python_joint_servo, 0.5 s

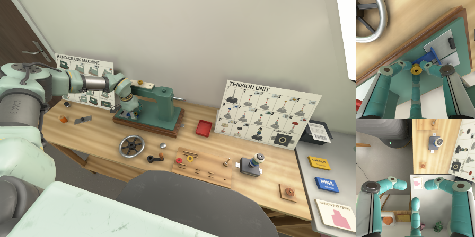R joints 146 74 -122 132 -105 120 -134, 304 -349 397, 0 0 -100, 86 -51 0, 40, tips 0 -28 133, 24 14 133, -24 14 133. L joints 87 52 -118 83 -112 62 104, 544 402 85, 15 3 -99, 7 100 4, 21, tips 0 19 146, 14 -9 146, -17 -9 147. Torso joints 465. Base. Head 16 51. Camera 99 20 695, 61 17 -77, 27 -96 0
right.servo_j([2.555, 1.287, -2.130, 2.312, -1.841, 2.095, -2.343])
right.gripper.move(0.040)
right.move_thumb(0.000, -0.028, 0.133)
right.move_index(0.024, 0.014, 0.133)
right.move_middle(-0.024, 0.014, 0.133)
left.servo_j([1.515, 0.912, -2.066, 1.440, -1.951, 1.074, 1.808])
left.gripper.move(0.021)
left.move_thumb(0.000, 0.019, 0.146)
left.move_index(0.014, -0.009, 0.146)
left.move_middle(-0.017, -0.009, 0.147)
torso.move(0.465)
base.move(0.000, 0.000, 0.000)
head.move(0.276, 0.883)

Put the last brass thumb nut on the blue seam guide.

right.move_middle(-0.025, 0.014, 0.132)
left.servo_j([1.481, 0.922, -2.009, 1.439, -1.987, 1.105, 2.110])
left.gripper.move(0.029)
left.move_thumb(0.000, 0.022, 0.146)
left.move_index(0.018, -0.012, 0.146)
left.move_middle(-0.020, -0.011, 0.147)
